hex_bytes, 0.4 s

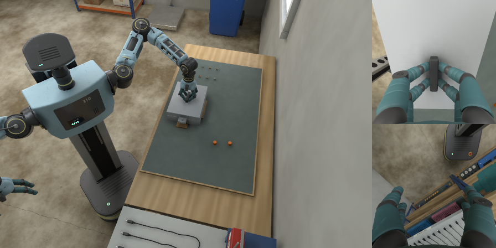R -622 903 338, 0 100 0, 78 0 63, 112, tips 19 -66 131, 19 66 131, -19 66 131, -19 -66 131. L 19 1034 981, -1 100 1, 97 1 -23, 10, tips 18 13 130, 19 -13 131, -19 -13 131, -19 13 131. Base. Camera 1135, 1 80 61, 100 -1 0

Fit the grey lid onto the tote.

7FF7FC8028008008000008008008008008008008008008008008008008087FF7F5800800800C3D8008D281F8006F08398006FC8388008F8838800800800
